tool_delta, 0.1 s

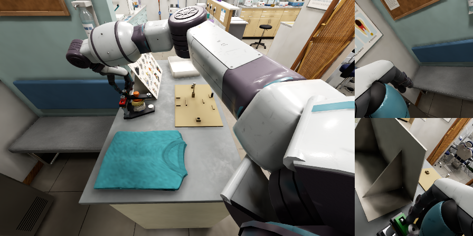R -303 429 646, 0 100 0, 84 0 54, 18, tips 22 39 153, 35 75 155, 9 79 155. L -564 105 208, 0 100 0, 73 1 -68, 119, tips 22 14 152, 30 -130 154, 6 -130 154. Base. Head -47 45. Camera 572, 0 71 70, 100 0 0

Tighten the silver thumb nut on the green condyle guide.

R498499499501501485509t500494500i500506499m500506499 L500501501
